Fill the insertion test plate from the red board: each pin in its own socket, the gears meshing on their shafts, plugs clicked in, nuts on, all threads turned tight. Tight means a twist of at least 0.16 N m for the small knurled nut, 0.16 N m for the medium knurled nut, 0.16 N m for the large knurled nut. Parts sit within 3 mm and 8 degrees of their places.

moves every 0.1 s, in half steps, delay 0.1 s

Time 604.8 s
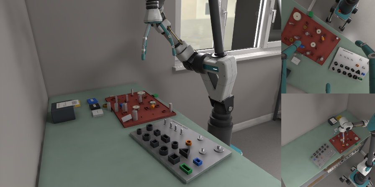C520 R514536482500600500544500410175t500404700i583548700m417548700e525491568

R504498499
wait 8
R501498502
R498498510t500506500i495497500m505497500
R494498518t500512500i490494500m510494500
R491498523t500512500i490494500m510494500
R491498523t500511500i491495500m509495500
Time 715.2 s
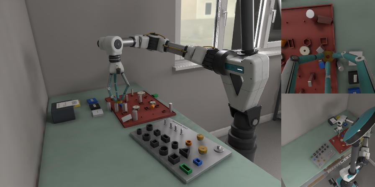C520 R466594489499600500401499517024t500481699i518511699m487507700e518527562

R632498376500434497500
R633496378499434499500e483488444
R633496378499434499500e480484429
R633496378499434499500e480486420
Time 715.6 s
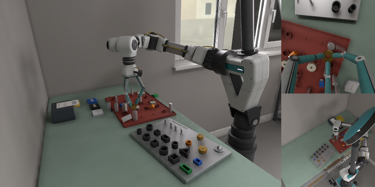C520 R488594467500600500403500477024t500481699i518511699m487507700e515524552

R632496376500434500500e481486410
R630498378499434499500e482490403
R630498378499434499500e484492392
R632498379499434499500e489492383
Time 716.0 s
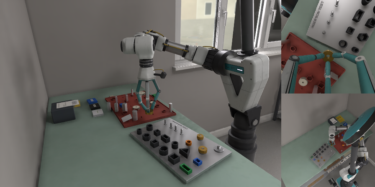C520 R506594450500600500415500448024t500481699i518511699m487507700e512522541

R630498378499434499500e493496379
R632496376500434500500e501494370
R633498378500434500500e508498362
R632498376500434500500e516500359
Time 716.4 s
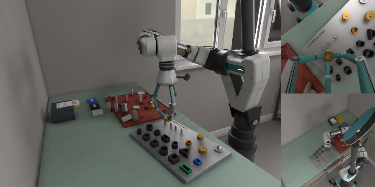C520 R528594428500600500441500419024t500481699i518511699m487507700e511520515

R633498378499434499500e526500357
R630496378497434500500
R630498378497436500500
R626502382497438500500
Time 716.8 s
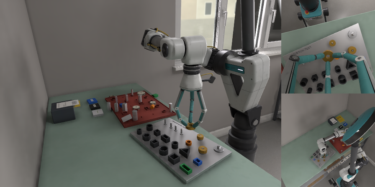C520 R545594412500600500469500405024t500481699i518511699m487507700e515519498

R618510391499442499500
R590524417499456499500
R558536447500470500500e526524438
R530532476e511514472
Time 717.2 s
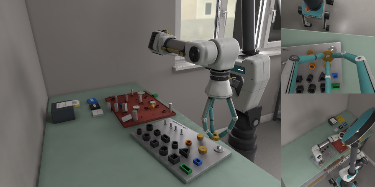C520 R562596395500600500498500400024t500481699i518511699m487507700e522522477

R514520491
hold
hold
hold
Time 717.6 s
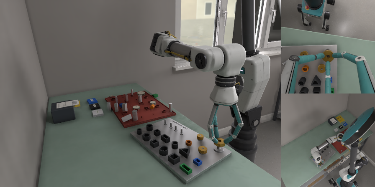C520 R564600393500600500502500400024t500481699i518511699m487507700e524523473

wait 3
R500498500
hold
hold
R501500501497500500500
R503504503
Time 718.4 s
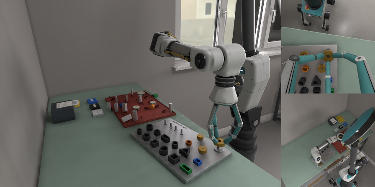C520 R564600393500600500502500400024t500481699i518511699m487507700e524523473

R503508503
R503512503499500501500
R503514500
R503514500
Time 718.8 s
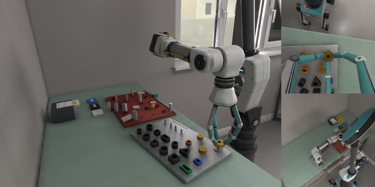C520 R564602394500600499502499400024t500481699i518511699m487507700e523524474

R503512500
hold
hold
Rt500503500i495496499m506497499
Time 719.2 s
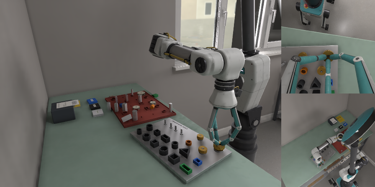C520 R564604394500600499502499400003t500488697i508505696m497501696e523525474

Rt500495502i506503503m494504503
Rt500499502i502501503m498501503
Rt500501501i500500502m500500502
Rt500502501
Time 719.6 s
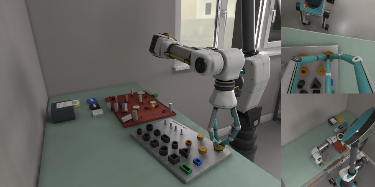C520 R564603394500600499502499400008t500487699i511506699m494503699e523525474

Rt500504500i496498500m503498500
R501498499t500504500i496498500
Rt500504500i496498500
Rt500504500i495498500
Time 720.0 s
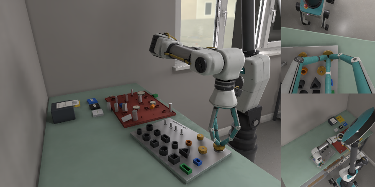C520 R564603394500600499502499400002t500491699i508504700m497502699e523525474

Rt500505500i495498500
R501500501t500505500i494497500
Rt500501499i499500499m501499499
R506498503t500497499i502501499m498500499
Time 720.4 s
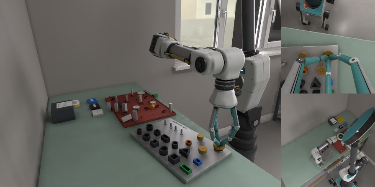C520 R564603394500600499502499400000t500494700i507504701m496503700e523525474

R507496504503500500500t500499500i500500499
Rt500494500i504503500m493503500
Rt500489500i509505500m489506500
Rt500484500i513508500m486508501
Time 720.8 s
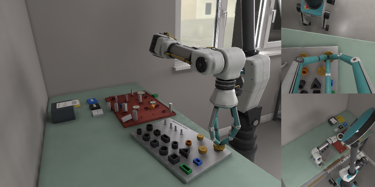C520 R565603394500600500502500400014t500486700i511507700m489506699e523524473

Rt500484500i514508500m485509500
Rm490506500
R503498500i505503500
hold
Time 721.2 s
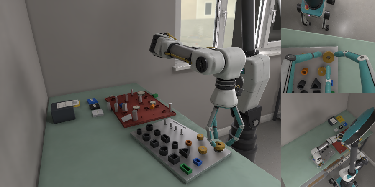C520 R565603394500600500502500400047t500470700i526515700m474515700e523524473

R503500500
R503506500
R503514500
R503520500
R503522500
